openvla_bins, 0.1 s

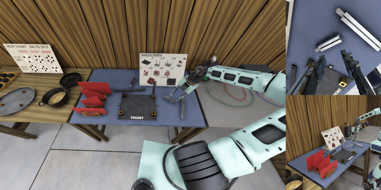R 241 10 760, -26 51 82, 61 74 -27, 44. Head 11 54. Camera 726, 0 -59 -81

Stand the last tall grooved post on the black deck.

133 132 128 135 129 115 81 128 128
